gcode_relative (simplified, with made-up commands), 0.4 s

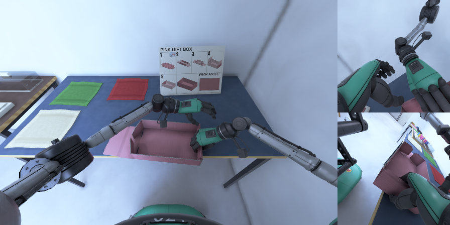R 377 -148 22, 0 5 -100, 5 100 5, 4, tips 16 46 122, 21 65 124, 4 65 124, -12 64 121, -27 65 109. L 464 -159 136, -4 -66 -75, 3 75 -66, 66, tips 15 -7 125, 21 -88 125, 4 -87 125, -13 -87 122, -27 -90 109. Base. Head 0 44. Camera 111 0 576, 67 0 -74, 0 -100 0

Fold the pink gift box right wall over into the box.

T1 G91 G1 X0.0 Y0.0 Z0.0 A0.0 B0.0 C0.0 S0.0
T1 M100 (thumb) -1.2 -0.4 0.2
T1 M100 (middle) -0.4 -0.5 -1.1
T1 M100 (ring) 0.3 -1.8 -0.9
T2 G91 G1 X-0.6 Y-1.9 Z-0.4 A-0.1 B0.1 C-0.5 S65.8
